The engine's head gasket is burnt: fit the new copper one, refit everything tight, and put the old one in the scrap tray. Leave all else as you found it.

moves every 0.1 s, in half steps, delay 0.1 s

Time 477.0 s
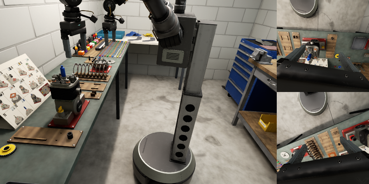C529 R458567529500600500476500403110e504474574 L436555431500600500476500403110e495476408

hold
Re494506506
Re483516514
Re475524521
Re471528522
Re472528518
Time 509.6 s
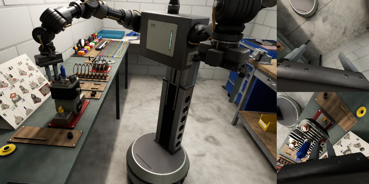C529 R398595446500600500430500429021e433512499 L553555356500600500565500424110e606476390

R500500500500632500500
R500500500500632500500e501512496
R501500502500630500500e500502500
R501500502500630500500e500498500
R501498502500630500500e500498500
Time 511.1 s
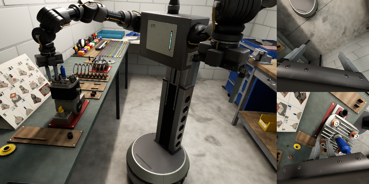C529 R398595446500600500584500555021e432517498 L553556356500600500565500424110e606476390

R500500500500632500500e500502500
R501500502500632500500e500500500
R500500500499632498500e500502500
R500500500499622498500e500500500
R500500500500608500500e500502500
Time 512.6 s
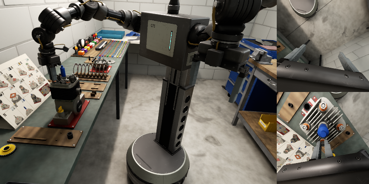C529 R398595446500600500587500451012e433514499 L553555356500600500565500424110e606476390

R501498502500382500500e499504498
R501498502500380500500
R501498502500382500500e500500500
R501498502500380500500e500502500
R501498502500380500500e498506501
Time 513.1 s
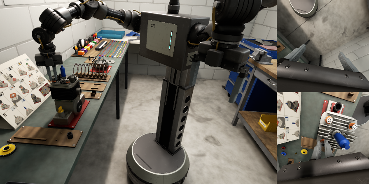C529 R398595446500600500588500548012e433513499 L553555356500600500565500424110e606476390

R501498502500380500500
R498498501500380500500e502496499
R498498501500382500500e501498502
R498498501500380500500e500502500
R498498501500382500500e499502503
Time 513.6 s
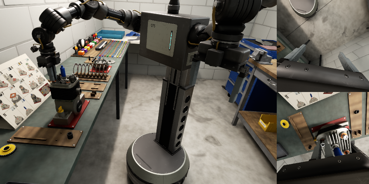C529 R398595446500600500495500600012e433513499 L553555356500600500565500424110e606476390

R498498501500380500500e499502503
R498498501500380500500e499502503
R500498500500382500500
R500496500500380500500e501496502
R500496500500380500500e502496499
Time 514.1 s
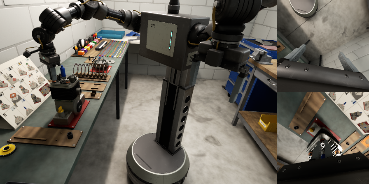C529 R398595446500600500418500558012e433513499 L553555356500600500565500424110e606476390

R500494500500380500500e500502500
R500494500500380500500e501498502
R500492500500380500500e502496499
R500492500500406500500e501498502
R500492500500448500500
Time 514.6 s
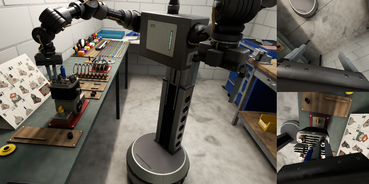C529 R398595446500600500408500461012e433513499 L553555356500600500565500424110e606476390

hold
hold
hold
R499486503
R501466504500504500500
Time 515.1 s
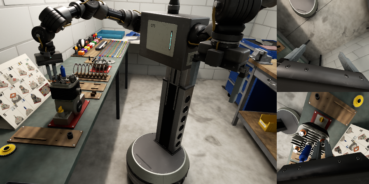C529 R398594446500600500419500441012e433513499 L553555356500600500565500424110e606476390

R501438508500520500500
R502424520500542500500
R503420547500558500500
R505432578500568500500e467432593
R505458606499570498500e454438624
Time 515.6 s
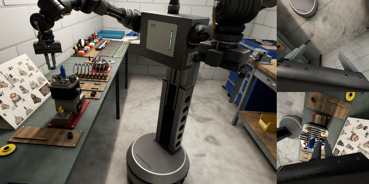C529 R398580450499600500408499462012e433504503 L553556355500600500565500424110e606476390

R506480620499572498500e454452637
R506496622499572498500e457474634
R506498620500572500500e464484628
R507500618502572499500e475486624
R509504619501572497500e483492621
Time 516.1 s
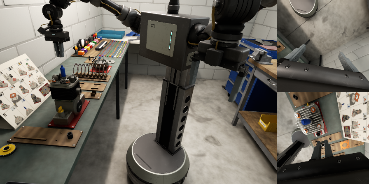C529 R399574478499600499402500522012e422494535 L553555356500600500565500424110e606476390

R509516619501574497500
R508532613500574500500
R504558596500574500500
R502584577502572499500
R500604546501572497500
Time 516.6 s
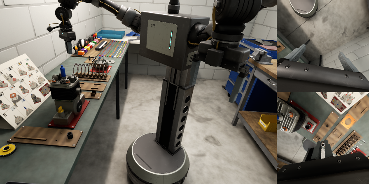C529 R400580506499600499434500575012e417498564 L553555356500600500565500424110e606476390

R501614523502572499500
R502620508500572500500
R501620502501570502500
R500618500498556501500
R500618500498540501500
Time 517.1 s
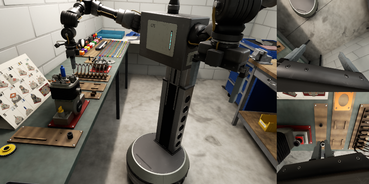C529 R400608512500600501489499599012e411516568 L553555356500600500565500424110e606476390

R500618500498520501500e487566481
R500616500e491574478
R500612500e494580481
R501602502e498576486
R500580500
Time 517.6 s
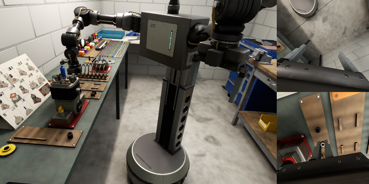C529 R400637512500600500507500600012e408535563 L553556356500600500565500424110e606477390

R500556500
R500536500
R500522500
R502512499
hold
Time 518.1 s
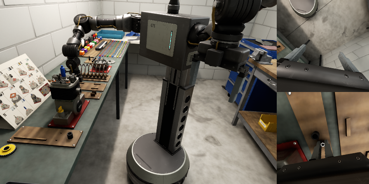C529 R400651513500600500507500600012e408544561 L553555356500600500565500424110e606476390

hold
hold
R500504500502500499510
hold
R500504500500500500500
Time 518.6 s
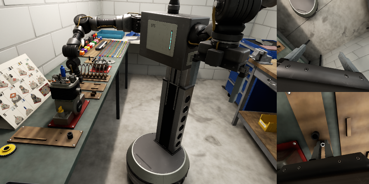C529 R400651513500600500507500600012e408544560 L553555356500600500565500424110e606476390

hold
hold
hold
R500490500
R500474500
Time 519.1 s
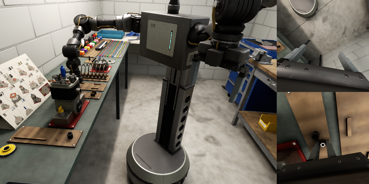C529 R400652512500600500507500600022e408544560 L553555356500600500565500424110e606476390

R499446498
R500420500
R500398500
R501386502e505430522
R500380500500516500500e507430523
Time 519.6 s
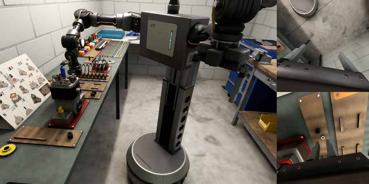C529 R400635512500600500507500600022e408536564 L553555356500600500565500424110e606476390

R500378500502546499500e509434522
R499378498501572497500e512434517
R501378496501584497500e516422510
R506382485502588499500e519414494
R511386469502588499500e524408475
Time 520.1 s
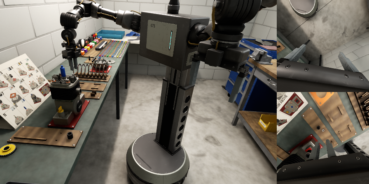C529 R400602511500600500559500581022e412514569 L553555356500600500565500424110e606476390

R518402446500588500500e524414452
R524424420500588500500e519436429
R532452399502590499500e518450406
R535476388501590497500e515472392
R535492383499590498500e515490390
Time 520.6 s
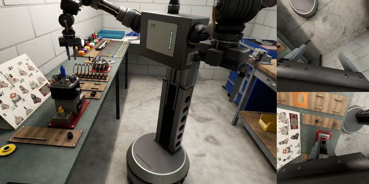C529 R406585495500600500597500525022e416500556 L553555356500600500565500424110e606476390

R538498384500588500500e519498391
R537508389500588500500e524500393
R533524396500586500500e521518398
R526540418498568501500e512534420
R515550451498540501500e501538451
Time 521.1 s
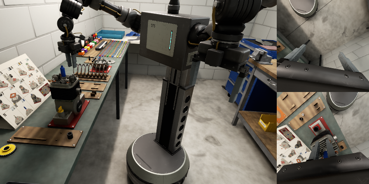C529 R415587467500600501589500454022e421500529 L553555356500600500565500424110e606476390

R506548481
R501540496
R501526502
hold
hold
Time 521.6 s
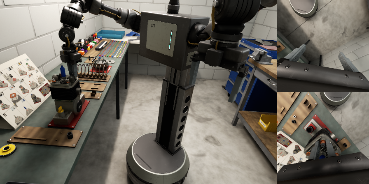C529 R417597463500600500583500444022e421507522 L553555356500600500565500424110e606476390

hold
hold
R498498501
R498496501500500500478
hold
hold
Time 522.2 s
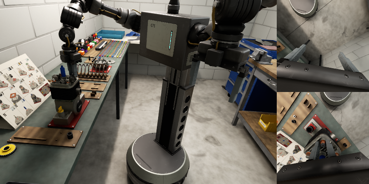C529 R417596463500600500583500444022e421507522 L553555356500600500565500424110e606476390

hold
R500500500500492500500
R500500500500454500500
R500500500500410500500
R500500500500382500500e513474496
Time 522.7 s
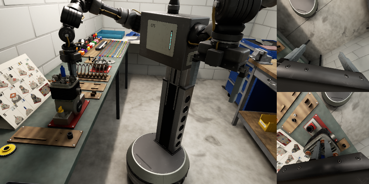C529 R417596463500600500588500453012e421507522 L553555356500600500565500424110e606476390

R500500500500376500500
R498500501500374500500e510484497
R498500501500376500500
R498500501500376500500e499502503
R498500501500376500500
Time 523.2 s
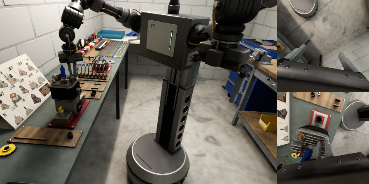C529 R417596463500600500585500552012e424502520 L553555356500600500565500424110e606476390

R498500501500376500500e497504503
R498498501498376501500
R498498501498376501500e497502503
R498498501500376500500
R498498501500374500500e498502501
